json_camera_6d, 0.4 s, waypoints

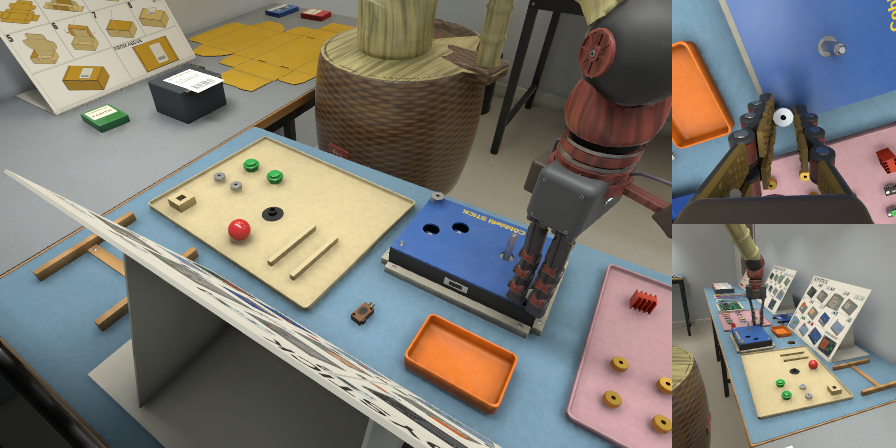R 236 77 502, 2 75 66, 78 -42 46, 18. Camera 457, -1 -75 -66
{"arm": {"position": [0.236, 0.077, 0.502], "rotation": [-0.626, -0.504, 0.595, 0.779, -0.424, 0.462], "gripper": 0.018}}

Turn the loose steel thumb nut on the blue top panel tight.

{"arm": {"position": [0.237, 0.077, 0.502], "rotation": [-0.531, -0.552, 0.642, 0.847, -0.363, 0.388], "gripper": 0.010}}
